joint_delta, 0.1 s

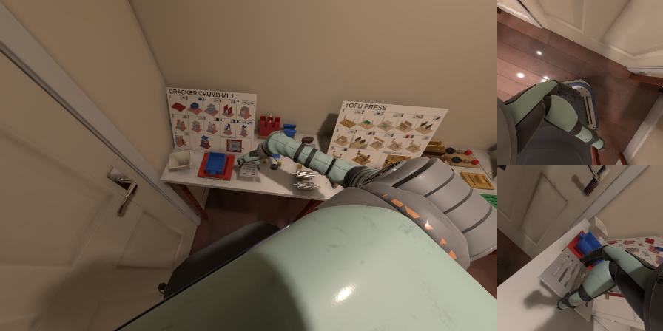R joints 10 40 -25 95 79 -63 -19, 402 -230 922, 2 2 -100, 59 81 2, 74, tips 13 -4 105, 18 83 106, 3 83 105. L joints -7 9 -22 32 91 -17 69, 160 205 618, 53 -68 -51, 27 -43 86, 81, tips 13 10 103, 18 -89 104, 3 -90 105. Torso joints 443. Base. Head -29 57. Camera 53 -34 1562, 47 -26 -84, -48 -88 0

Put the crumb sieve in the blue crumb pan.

R570456473460472482546485t500518502i500491502m500492500 L500500500500501500499500t500500500 B500500500
